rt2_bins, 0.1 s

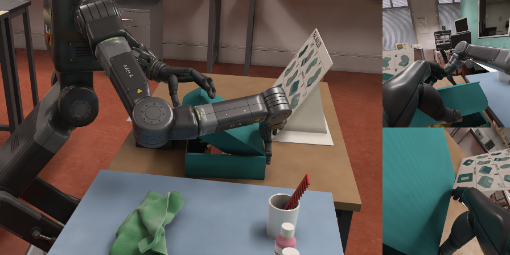R 441 -422 821, 13 6 -99, 42 90 11, 96, tips 14 -23 117, 20 118 117, 4 117 119, -13 118 115, -28 114 95. L 254 -335 951, 18 -72 -67, -82 27 -51, 80, tips 15 1 124, 21 -94 126, 4 -94 125, -13 -95 122, -27 -94 107. Base. Camera -210 -1507 1468, 33 84 -43, 94 -35 3

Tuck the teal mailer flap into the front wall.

0 128 128 128 128 128 128 0 128 128 128 128 128 128 128 128 128 128 128 128 128 128 128 129 127 126 128 128 128 47 128 128 128 128 128 128 128 128 128 128 128 128 128 128 128 128 128 128
